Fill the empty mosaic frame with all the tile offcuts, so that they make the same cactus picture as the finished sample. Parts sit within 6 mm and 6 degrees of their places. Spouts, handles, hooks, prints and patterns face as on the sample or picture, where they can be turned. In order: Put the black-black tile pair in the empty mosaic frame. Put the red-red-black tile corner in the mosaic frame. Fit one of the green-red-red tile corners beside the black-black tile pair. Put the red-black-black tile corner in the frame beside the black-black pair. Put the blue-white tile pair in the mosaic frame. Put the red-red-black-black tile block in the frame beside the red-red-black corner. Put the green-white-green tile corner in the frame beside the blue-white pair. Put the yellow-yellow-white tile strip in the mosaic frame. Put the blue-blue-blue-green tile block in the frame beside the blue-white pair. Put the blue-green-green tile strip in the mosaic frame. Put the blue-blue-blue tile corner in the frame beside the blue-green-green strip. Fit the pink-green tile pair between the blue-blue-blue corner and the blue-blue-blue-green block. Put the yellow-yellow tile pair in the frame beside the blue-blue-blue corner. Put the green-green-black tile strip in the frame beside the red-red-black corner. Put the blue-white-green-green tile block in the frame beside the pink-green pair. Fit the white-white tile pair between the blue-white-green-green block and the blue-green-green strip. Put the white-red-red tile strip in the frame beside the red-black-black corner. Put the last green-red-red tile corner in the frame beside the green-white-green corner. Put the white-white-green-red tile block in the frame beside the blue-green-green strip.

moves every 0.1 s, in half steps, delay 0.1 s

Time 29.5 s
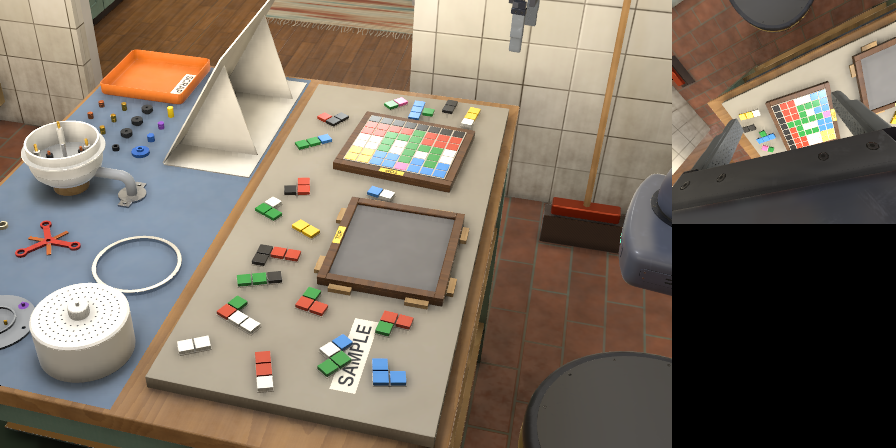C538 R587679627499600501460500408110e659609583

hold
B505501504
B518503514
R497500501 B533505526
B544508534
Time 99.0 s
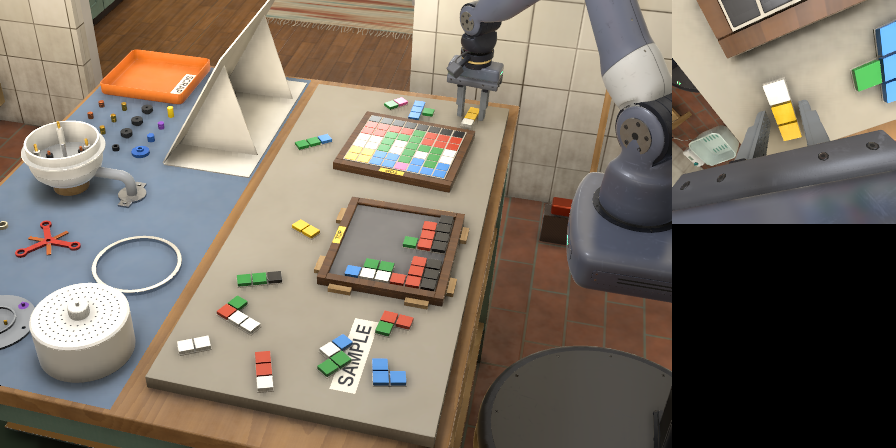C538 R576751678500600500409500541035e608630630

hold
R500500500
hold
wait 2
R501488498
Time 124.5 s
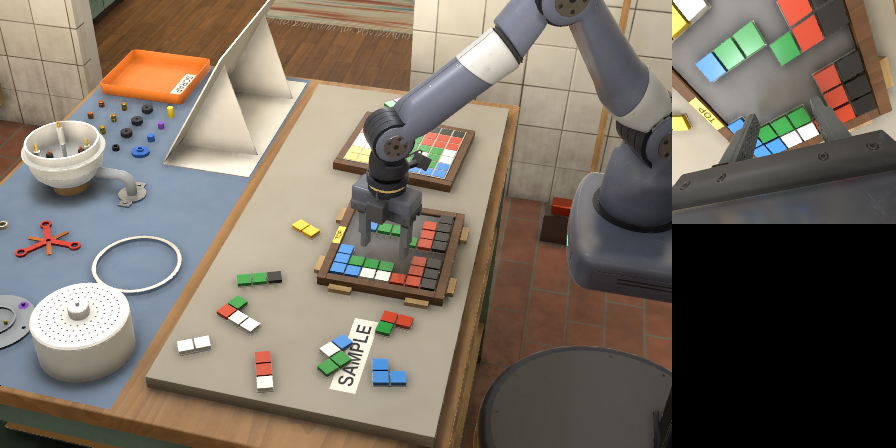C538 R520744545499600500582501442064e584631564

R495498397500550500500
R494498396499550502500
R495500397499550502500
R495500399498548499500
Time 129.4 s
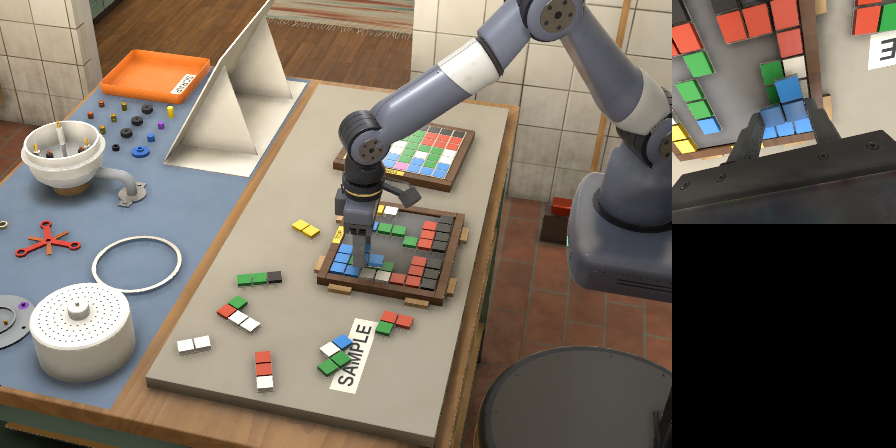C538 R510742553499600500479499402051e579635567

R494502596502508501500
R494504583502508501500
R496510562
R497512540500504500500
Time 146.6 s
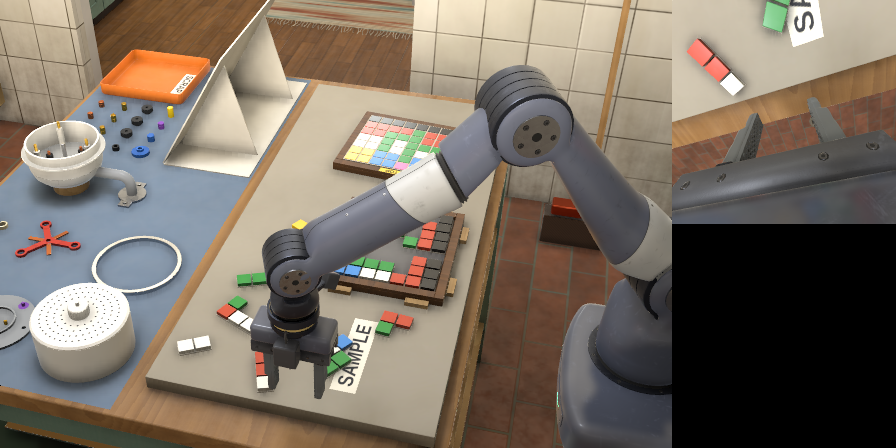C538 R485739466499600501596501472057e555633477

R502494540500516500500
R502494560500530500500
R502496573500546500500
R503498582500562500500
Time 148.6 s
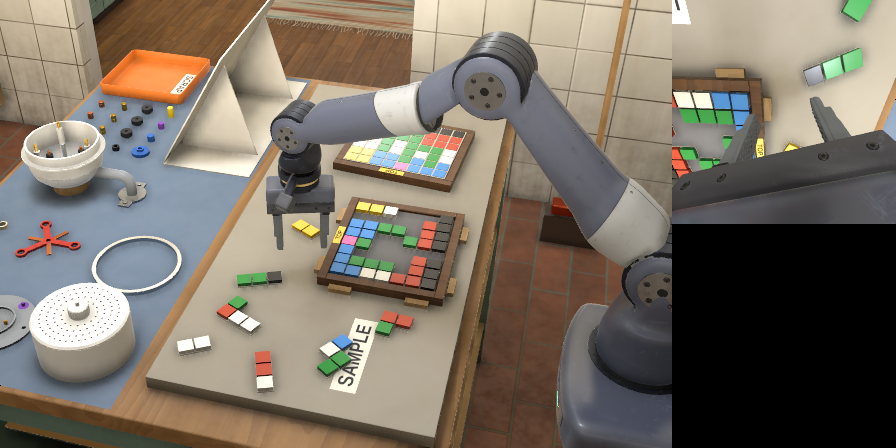C538 R486738550500600499400500504063e554641516

R502502584502582501500
R502502580502568501500
R502502573502554501500
R502506554502536501500
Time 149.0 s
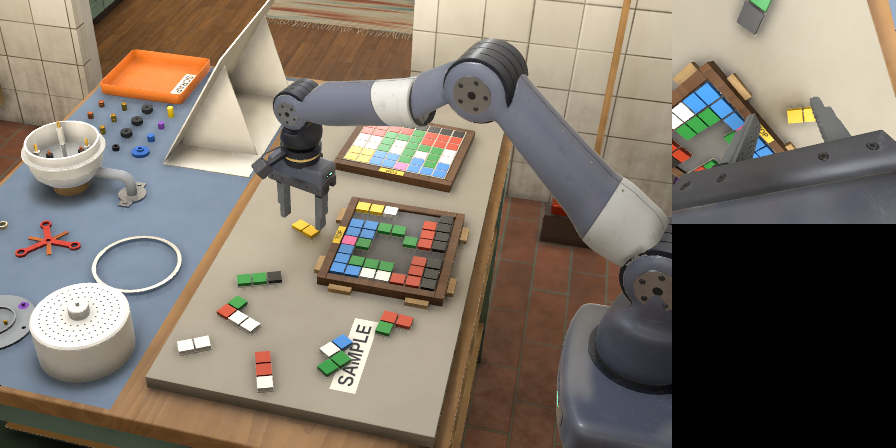C538 R486739570499600500421500561063e553650527

R503510537500522500500
R501506518500510500500
hold
hold
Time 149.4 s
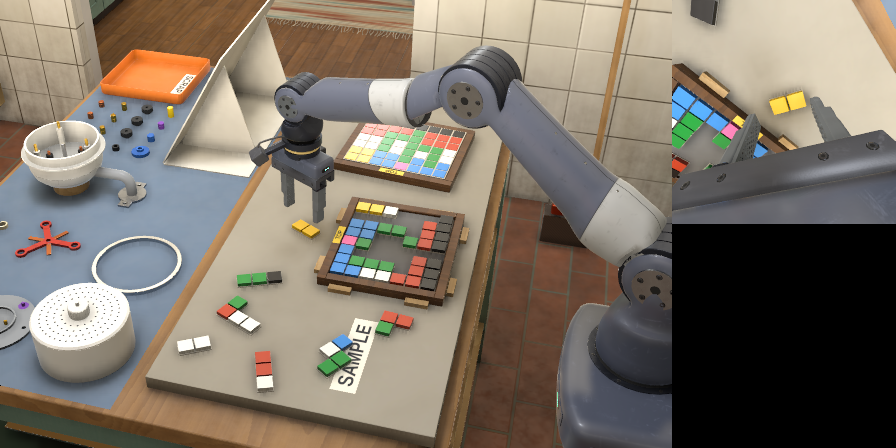C538 R486740575499600500428500569063e552653530

hold
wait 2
R502500496
hold
hold
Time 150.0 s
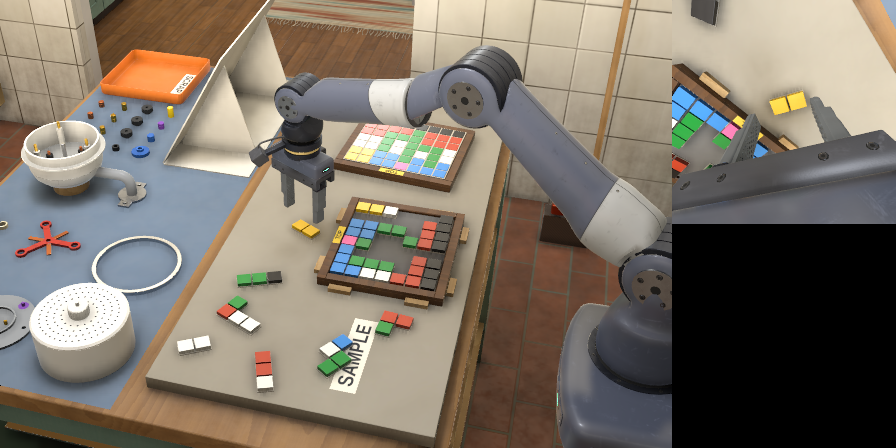C538 R486740574499600500427500569063e552653530

hold
R504512506
R504526511
R504532511
R504526506502500501500
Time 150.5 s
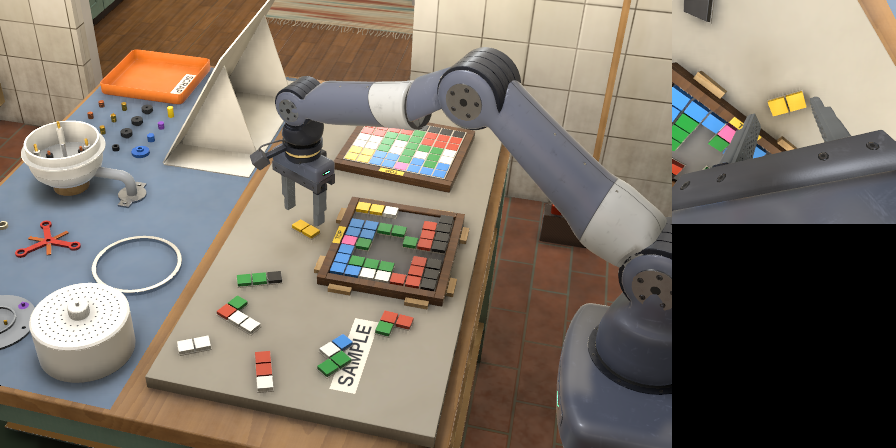C538 R486743576499600500427500569063e552654531

R504512502
hold
hold
R500506500
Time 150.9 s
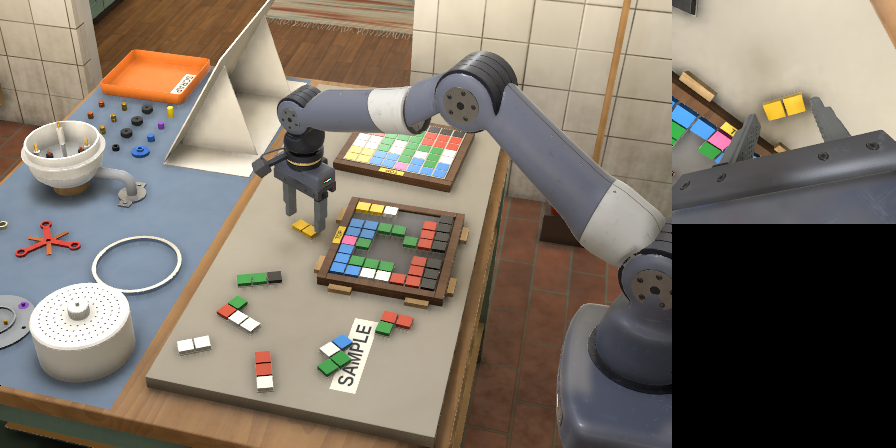C538 R486747577499600501427499569063e551656531

R502514501500498500500
R502516501
R503514499
R501508498
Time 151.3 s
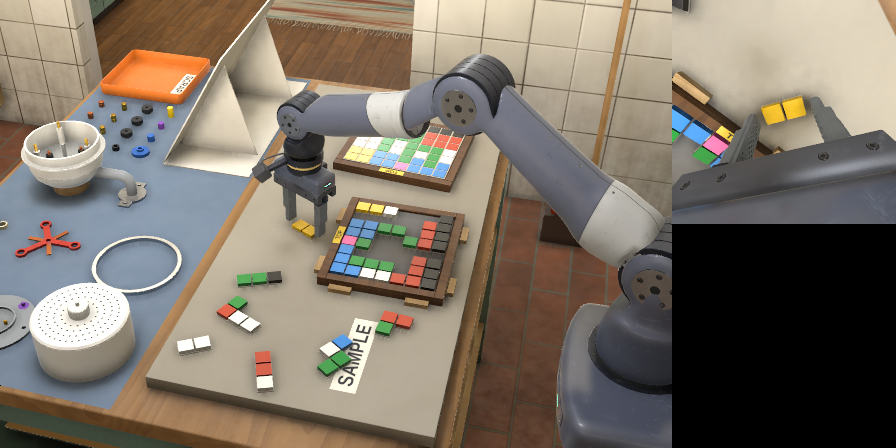C538 R486750577499600500427499568063e551657532

R500504500
hold
hold
R503498499500500500484
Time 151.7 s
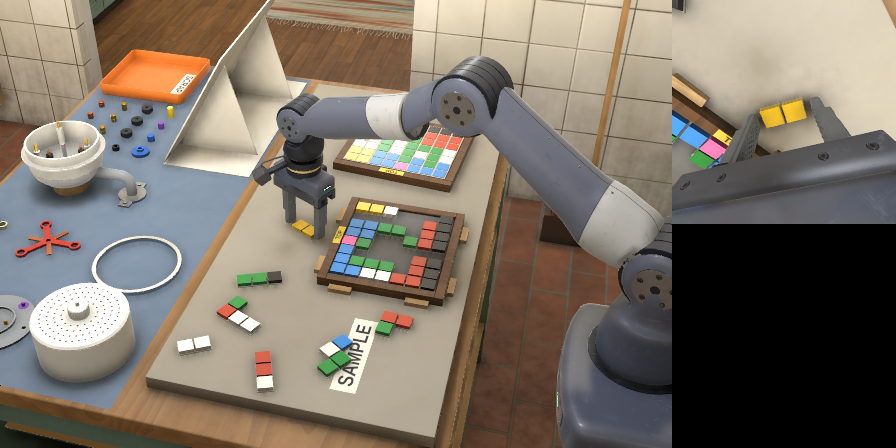C538 R486751577499600500427499568063e550658532

hold
hold
hold
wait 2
R503486499
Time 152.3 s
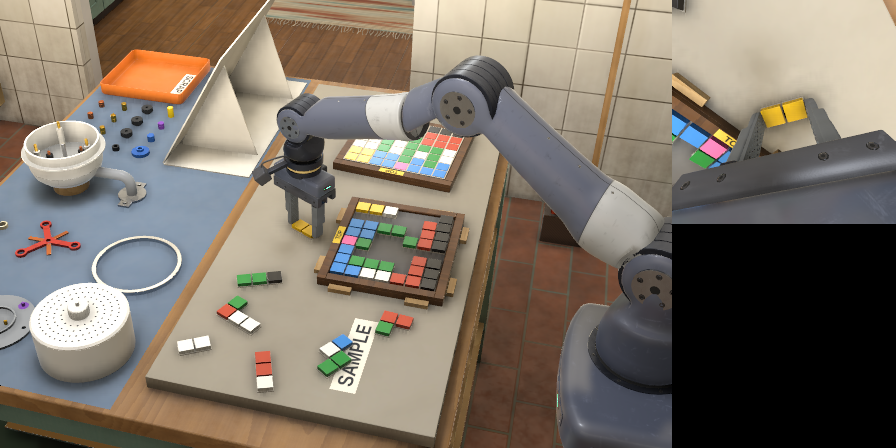C538 R486751577499600500427499568051e550658532

R504472500
R519460502500490500500
R537456506500480500500
R568466510500472500500
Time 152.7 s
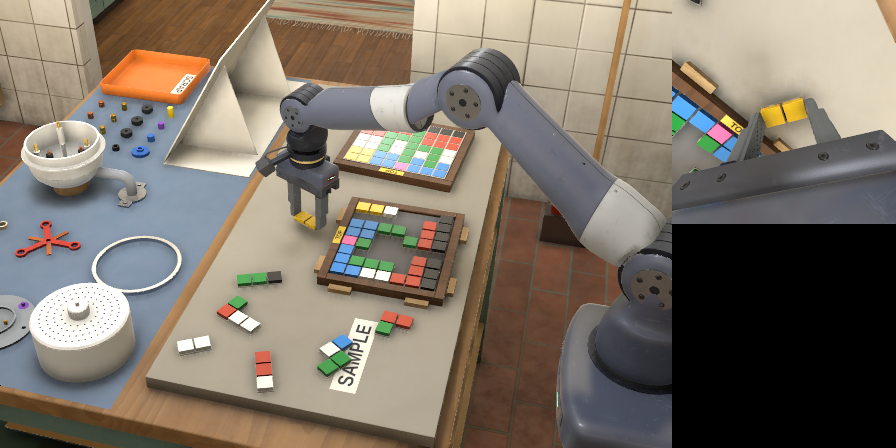C538 R490744577499600501422499562051e554652531

R594484516500464500500
R600496516500460500500
R588502513498462499500
R563510511498468499500
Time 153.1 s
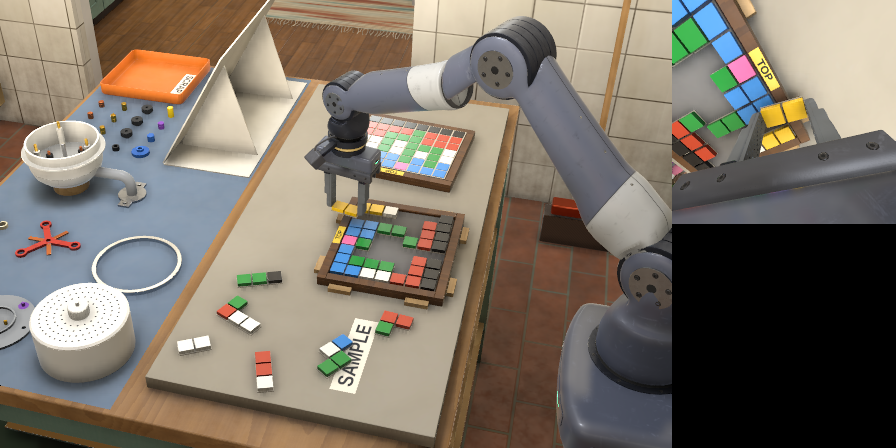C538 R508742580499600500409499541051e563642532

R541514507501476498500
R519510502501488498500
hold
R503500499500500500500
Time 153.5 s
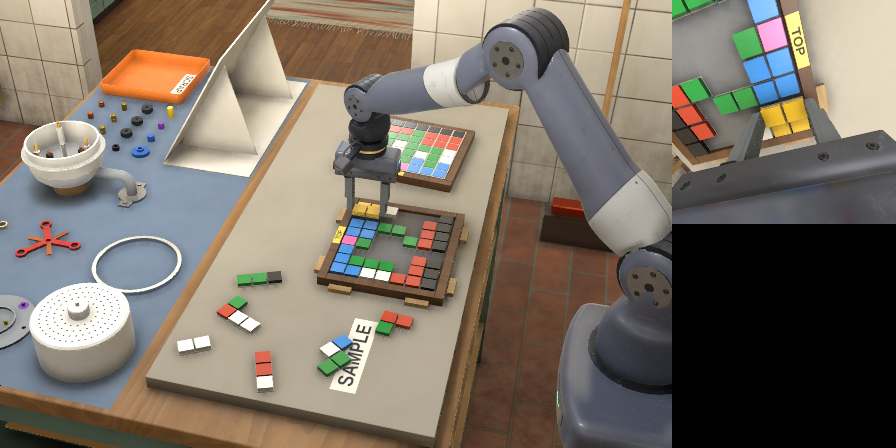C538 R515744582500600500404500528051e567640533

hold
hold
R500500500499498502500
R501504498
R503510499502498501500
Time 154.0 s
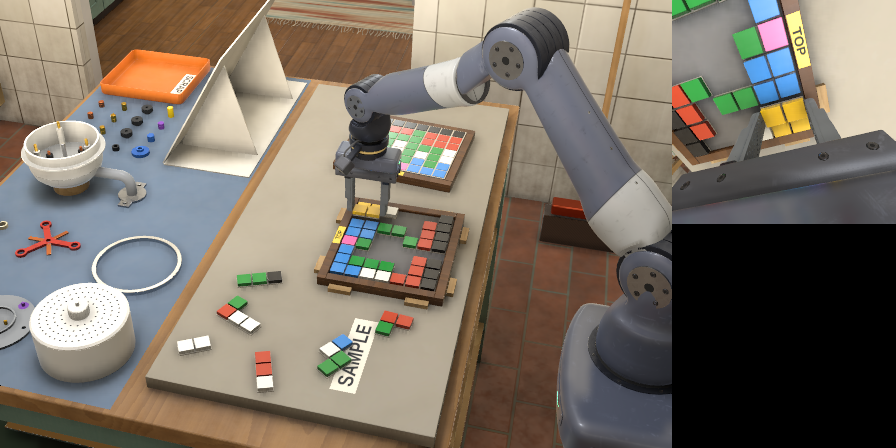C538 R515745582499600500404499527051e567640533

R503512499
R503510499
R500506500
R500502500
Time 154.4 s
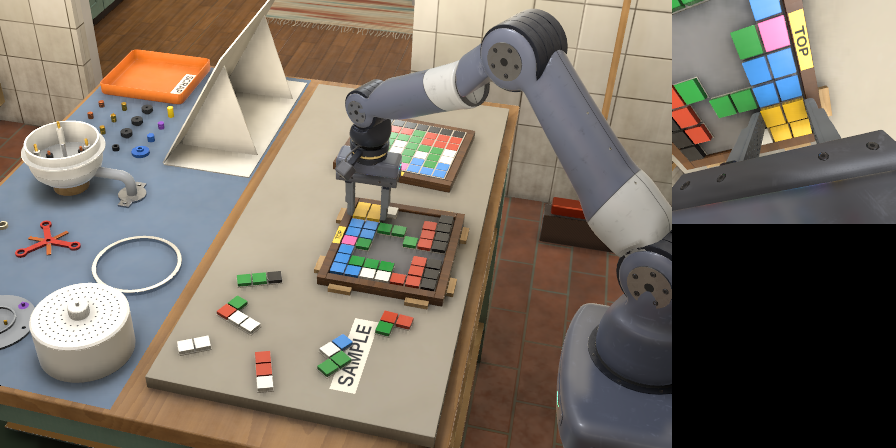C538 R515747582499600501403499526051e566640533

hold
hold
R503498499500500500510
R503498499500500500506
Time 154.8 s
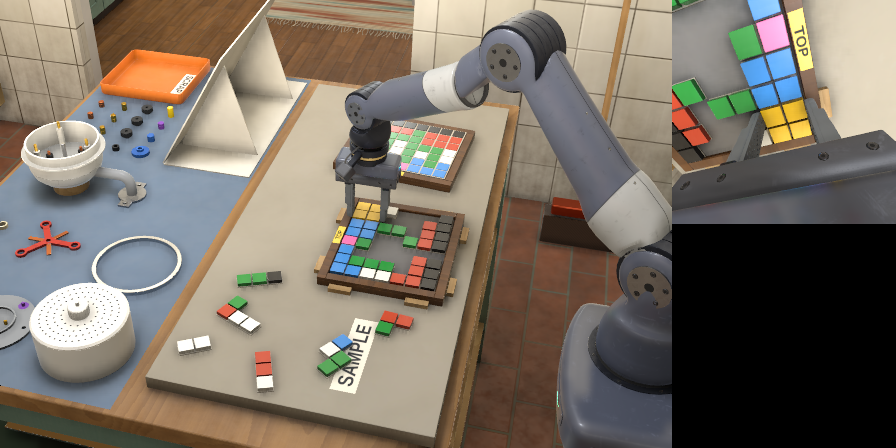C538 R515748582499600501403499526052e566641533

hold
hold
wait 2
R500486500
R497476497
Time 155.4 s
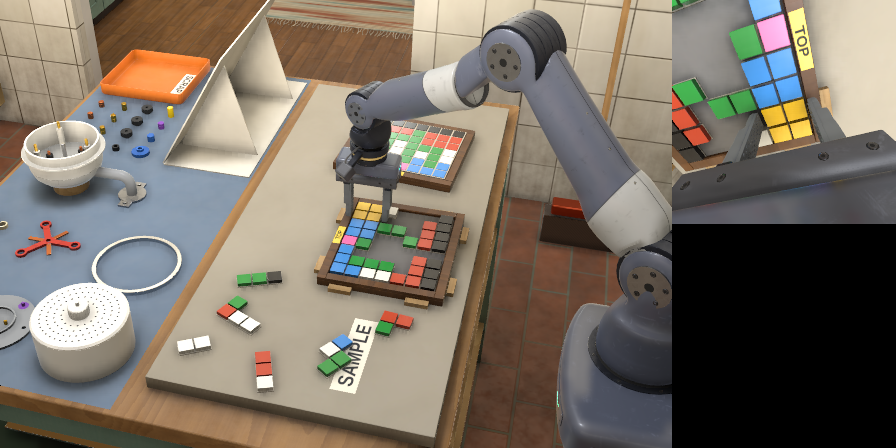C538 R515747582499600501403499526057e566640533

R481478483500498500500
R463488466500494500533
R442494448500490500500
R431496439500484500500
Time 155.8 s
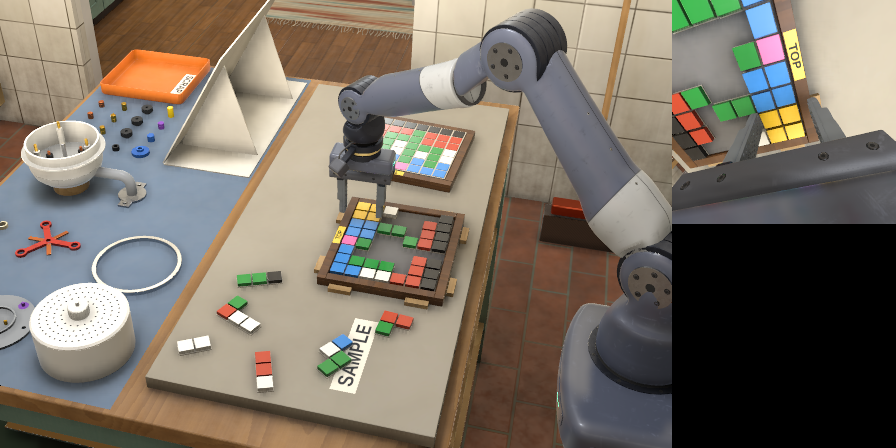C538 R509744577499600501403499523064e563640529

R426498436500482500500
R423498433500482500500
R423500433500482500500
R423500433499482502500
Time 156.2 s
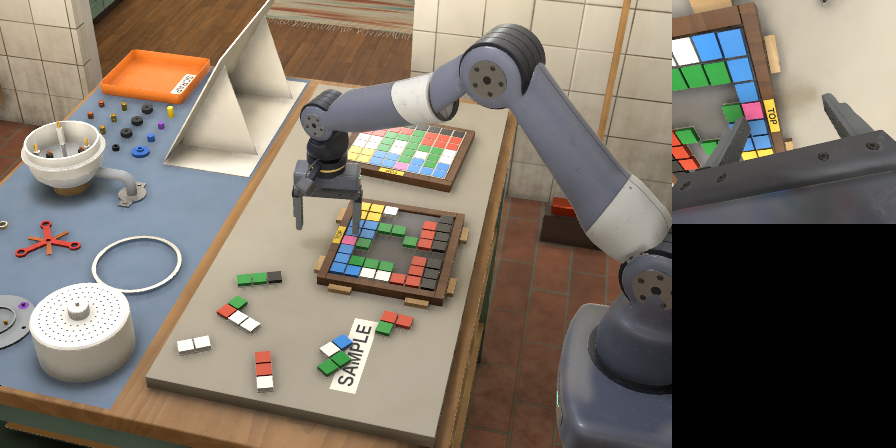C538 R492743563500600501401500510090e554644523

R421500432499480502500
R423500433500480500500
R433504439500482500500
R443508451499484502500
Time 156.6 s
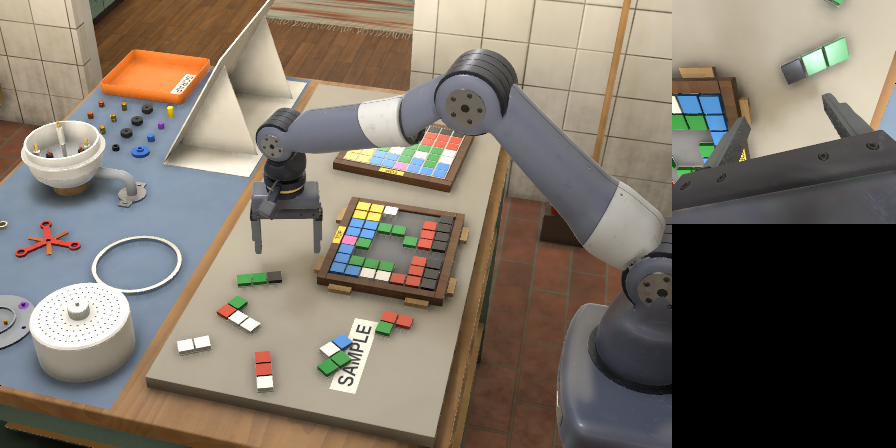C538 R475744548500600501400500496090e545652516

R459514464499488502500
R477516479500492500500
R491510491
hold
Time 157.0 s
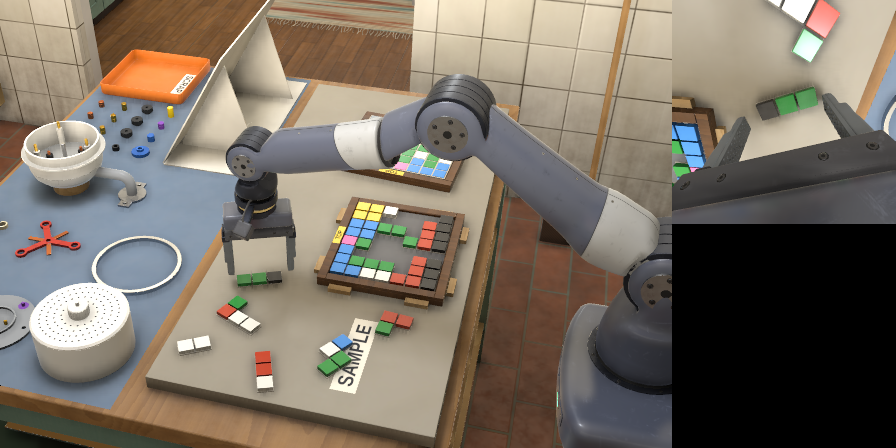C538 R467747541500600501401500488090e541657514

hold
hold
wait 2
R501498503
hold
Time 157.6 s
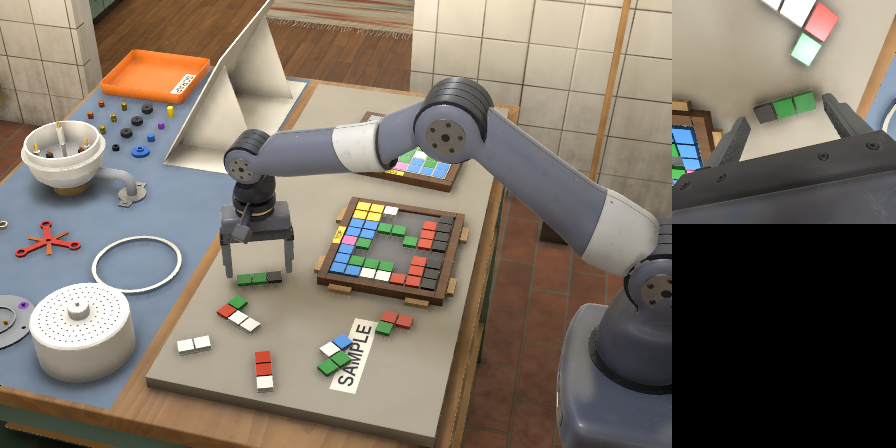C538 R467747541499600501401499488090e541657514

hold
hold
R503506499500498500500
R503514499499496502500
R502516501
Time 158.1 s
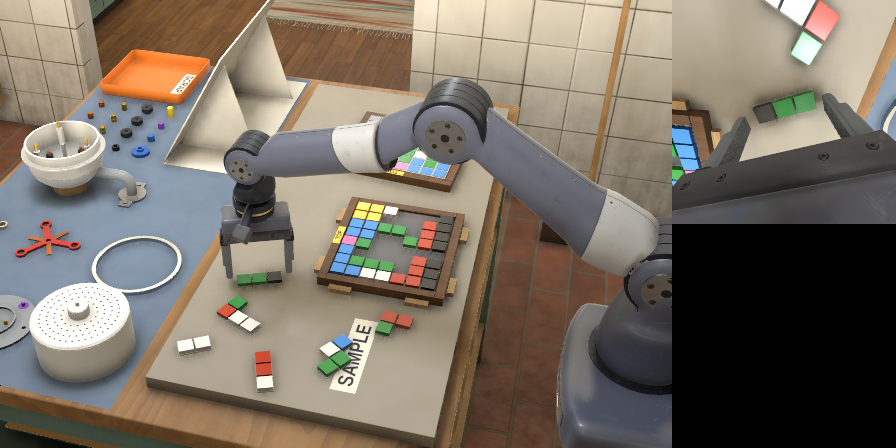C538 R467749541499600500401499486090e541657514

R502514501
hold
R503504499
R502500501500500500484
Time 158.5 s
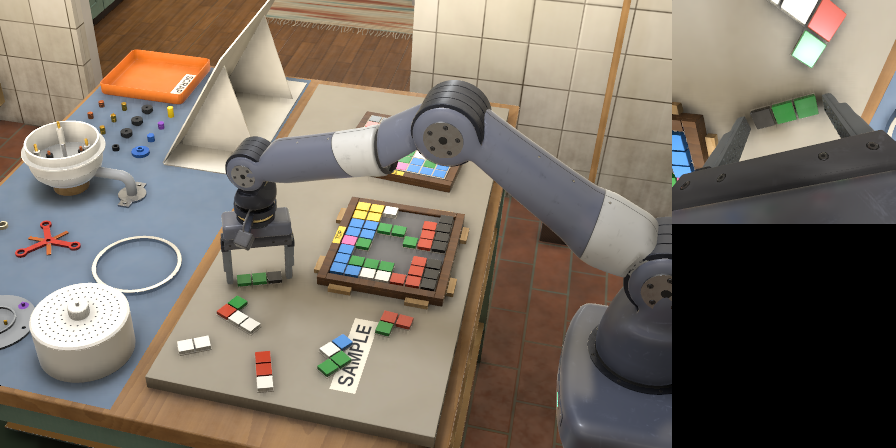C538 R467751542499600500401499486090e541658514

R502500501
hold
hold
hold
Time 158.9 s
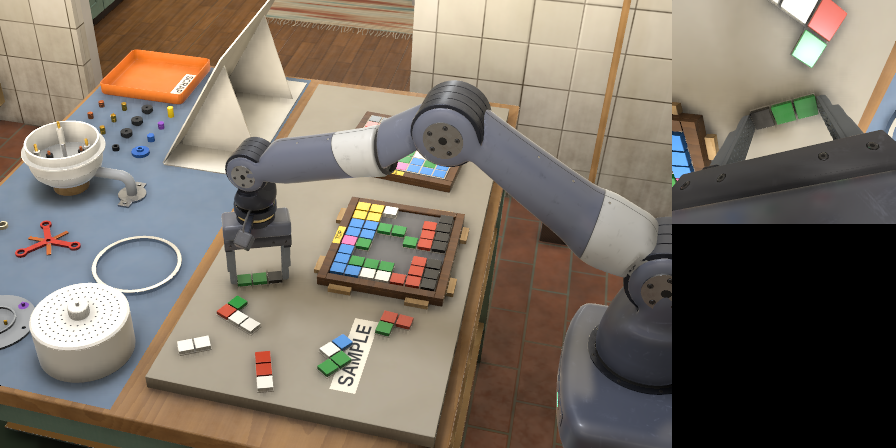C538 R467751542499600500401499486078e540658514

hold
R503486499
R504472500
R516462503500502500500
R534460507500506500500
R565466511500510500500
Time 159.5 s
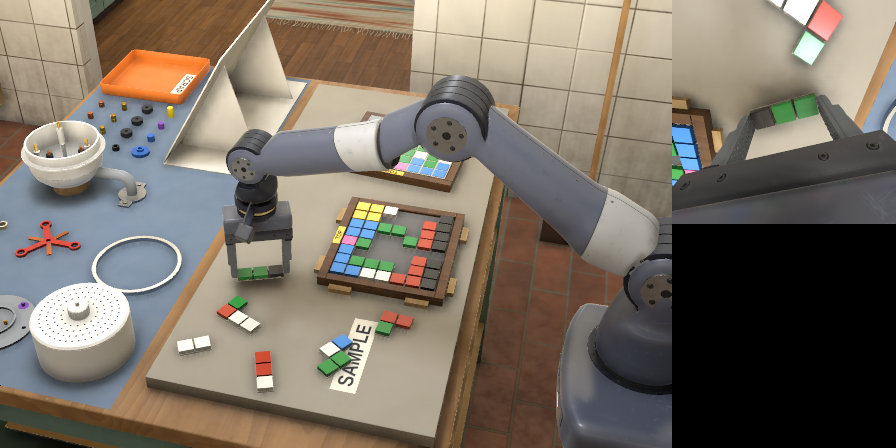C538 R468746542499600500401499487078e542655514

R589478516500512500500
R603490520500516500500
R606496519501518498500
R606498519501518498500
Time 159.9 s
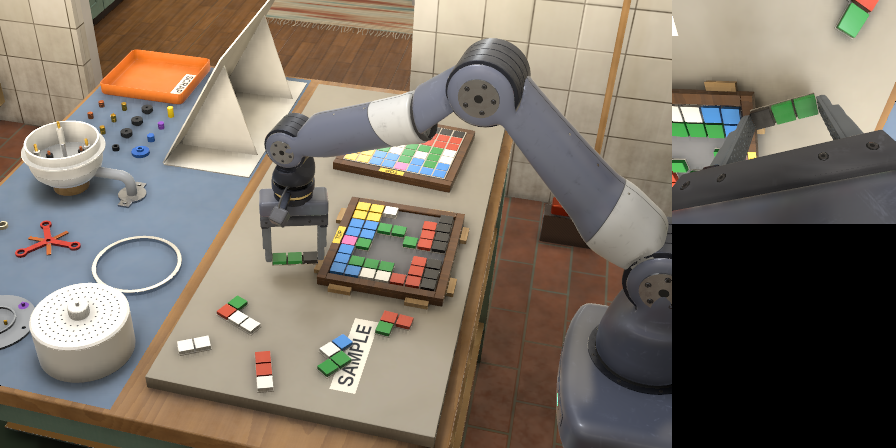C538 R485742545498600500400498496078e553641514

R606498519500516500500
R606496519500516500500
R606496519501518498500
R606498519501518498500
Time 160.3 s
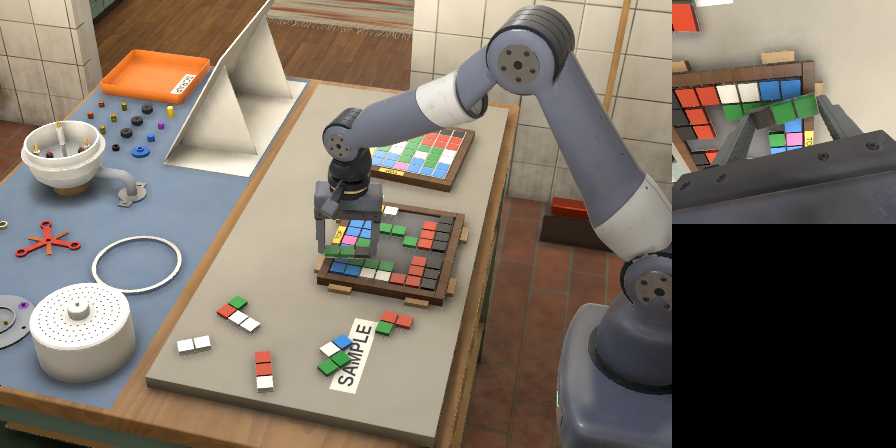C538 R511742549498600501401498510078e569628515

R604500518500516500500
R591502517500516500500
R581506514498514499500
R559510511499510497500
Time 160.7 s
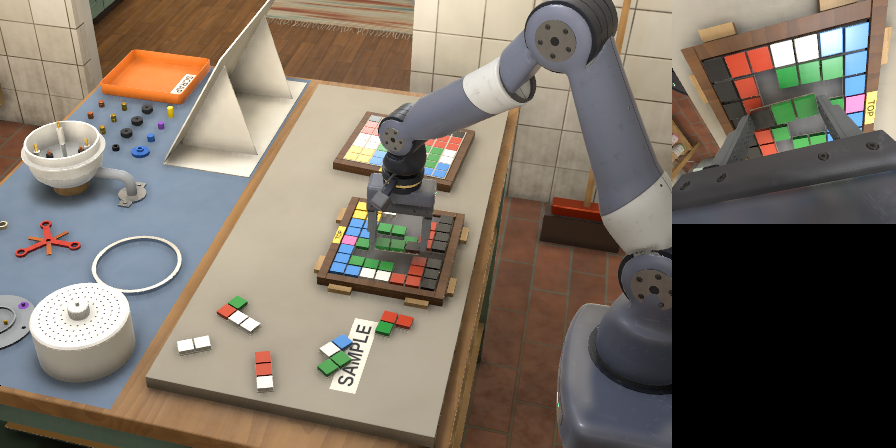C538 R532742553499600501403498523078e580622516

R534510507501506498500
R516506503
R506502501500502500500
hold
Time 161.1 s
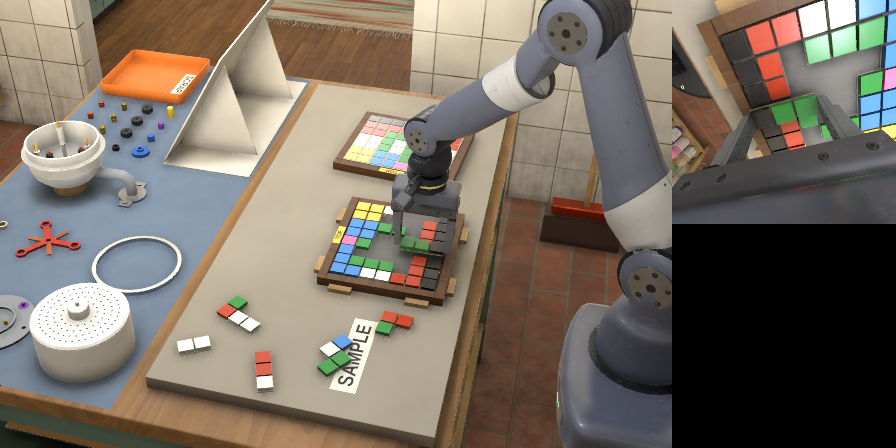C538 R539744555499600501404499526078e581622517

hold
hold
hold
R501500498
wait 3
R501502498500498500500
